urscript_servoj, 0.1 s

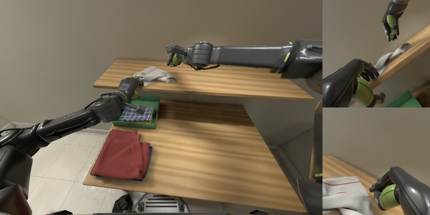R joints 116 31 -112 95 -134 40 -84, 644 -47 437, 44 35 -83, 88 1 47, 0, tips 14 48 116, 24 48 125, 4 47 124, -13 51 122, -28 53 109. L joints 61 48 -65 129 5 -65 70, 535 106 353, 65 -17 -74, -72 17 -67, 44, tips 15 -18 124, 21 -77 125, 4 -77 125, -12 -77 121, -28 -79 110. Torso joints 469. Base. Head 0 46. Camera 104 0 679, 69 0 -72, 0 -100 0
servoj([2.0231, 0.5450, -1.9469, 1.6544, -2.3447, 0.7023, -1.4615]) # right
rq_move(255) # right
set_thumb([0.014, 0.048, 0.116]) # right
set_index([0.024, 0.048, 0.125]) # right
set_middle([0.004, 0.047, 0.124]) # right
set_ring([-0.013, 0.051, 0.122]) # right
set_little([-0.028, 0.053, 0.109]) # right
servoj([1.0603, 0.8340, -1.1329, 2.2473, 0.0922, -1.1376, 1.2153]) # left
rq_move(138) # left
set_thumb([0.015, -0.018, 0.124]) # left
set_index([0.021, -0.077, 0.125]) # left
set_middle([0.004, -0.077, 0.125]) # left
set_ring([-0.012, -0.077, 0.121]) # left
set_little([-0.028, -0.079, 0.110]) # left
set_torso([0.469])
set_base([0.000, 0.000, 0.0000])
set_head([-0.0012, 0.8001])

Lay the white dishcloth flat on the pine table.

servoj([2.0229, 0.5444, -1.9470, 1.6534, -2.3444, 0.7021, -1.4618]) # right
set_thumb([0.011, 0.039, 0.119]) # right
set_index([0.026, 0.053, 0.126]) # right
set_middle([0.004, 0.050, 0.125]) # right
servoj([1.0141, 0.8393, -1.1347, 2.2520, -0.0014, -1.1092, 1.2459]) # left
rq_move(145) # left
set_index([0.022, -0.076, 0.125]) # left
set_middle([0.004, -0.072, 0.124]) # left
set_little([-0.027, -0.079, 0.109]) # left
set_base([0.000, 0.000, -0.0004])
